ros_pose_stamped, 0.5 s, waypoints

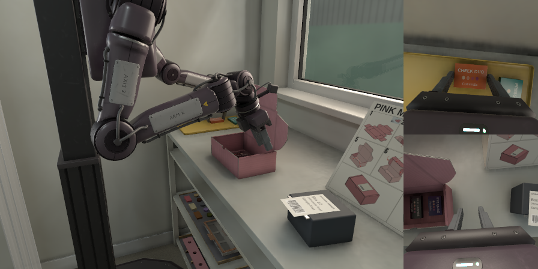R 417 -200 152, 43 -1 -90, 0 -100 1, 35. L 564 535 22, 0 34 -94, 100 1 0, 80. Base. Camera -40 -933 477, 31 89 -32, 94 -34 -3
right_pose: {position: {x: 0.4170, y: -0.2000, z: 0.1519}, orientation: {x: 0.976, y: 0.000, z: 0.219, w: 0.003}}
right_gripper: {position: 0.0353}
left_pose: {position: {x: 0.5640, y: 0.5349, z: 0.0217}, orientation: {x: -0.694, y: -0.699, z: -0.122, w: 0.122}}
left_gripper: {position: 0.0799}
base: {forward: 0.0000, left: 0.0000, turn_left: 0.000}

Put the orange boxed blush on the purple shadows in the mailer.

right_pose: {position: {x: 0.4170, y: -0.1999, z: 0.1520}, orientation: {x: 0.976, y: 0.000, z: 0.219, w: 0.004}}
left_pose: {position: {x: 0.5633, y: 0.5347, z: 0.0214}, orientation: {x: -0.694, y: -0.699, z: -0.121, w: 0.122}}
left_gripper: {position: 0.0739}
base: {forward: 0.0001, left: 0.0000, turn_left: 0.000}
